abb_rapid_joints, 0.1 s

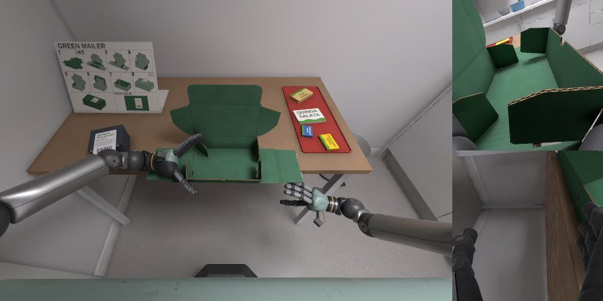R joints 36 56 -103 69 39 59 63, 443 -241 709, 28 95 -10, 1 11 99, 125, tips 0 -72 145, 23 70 147, 0 70 147, -23 70 147. L joints 41 52 -69 88 -27 53 104, 491 86 863, -3 -100 -4, -92 4 -39, 126, tips 0 98 130, 23 -97 132, 0 -95 133, -23 -96 132. Torso joints 687. Base. Head 0 52. Camera 124 -2 1407, 62 0 -79, 0 -100 0
T_ROB_R: MoveAbsJ [36.0,56.4,-102.8,68.9,38.9,59.1,62.5], vmax, fine, tool0;
T_ROB_R: g_MoveTo 125.2;
T_ROB_R: Set_thumb [0.0,-72.5,145.4];
T_ROB_R: Set_index [23.0,70.3,146.9];
T_ROB_R: Set_middle [0.0,70.4,147.1];
T_ROB_R: Set_ring [-23.0,70.3,146.6];
T_ROB_L: MoveAbsJ [41.1,52.3,-68.7,88.1,-26.7,53.1,103.5], vmax, fine, tool0;
T_ROB_L: g_MoveTo 126.1;
T_ROB_L: Set_thumb [0.0,97.9,129.7];
T_ROB_L: Set_index [23.0,-96.8,132.3];
T_ROB_L: Set_middle [0.0,-95.3,132.9];
T_ROB_L: Set_ring [-23.0,-96.4,132.3];
Set_torso [687.1];
Set_base [0.0,0.0,0.0];
Set_head [-0.1,52.1];

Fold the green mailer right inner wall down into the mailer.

T_ROB_R: MoveAbsJ [41.1,60.8,-106.4,76.6,35.9,56.0,60.5], vmax, fine, tool0;
T_ROB_R: g_MoveTo 125.0;
T_ROB_R: Set_thumb [0.0,-72.4,145.5];
T_ROB_R: Set_index [23.0,69.3,146.9];
T_ROB_R: Set_middle [0.0,70.3,147.1];
T_ROB_R: Set_ring [-23.0,68.3,146.6];
T_ROB_L: MoveAbsJ [40.0,51.6,-68.3,86.2,-27.6,53.8,107.1], vmax, fine, tool0;
T_ROB_L: Set_thumb [0.0,97.1,129.5];
T_ROB_L: Set_index [23.0,-96.7,132.4];
T_ROB_L: Set_middle [0.0,-96.5,131.9];
T_ROB_L: Set_ring [-23.0,-96.4,131.7];
Set_torso [686.2];
Set_base [-0.1,-0.1,0.0];
